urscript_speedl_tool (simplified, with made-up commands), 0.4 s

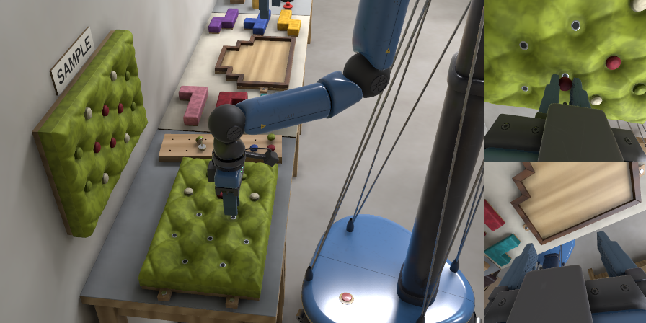R 67 668 1594, 0 100 0, 40 0 92, 94. L -49 812 853, 0 100 0, 15 0 99, 20. Base. Camera 886, -2 63 78, 100 3 0

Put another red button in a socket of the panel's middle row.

right: speedl(in_tool([0.000, 0.000, 0.000, 0.00, 0.00, 0.00]), a=5)
right: rq_move(0)
left: speedl(in_tool([0.001, 0.001, 0.028, 0.01, 0.00, -0.01]), a=5)
left: rq_move(168)
set_base([0.000, 0.000, 0.000])
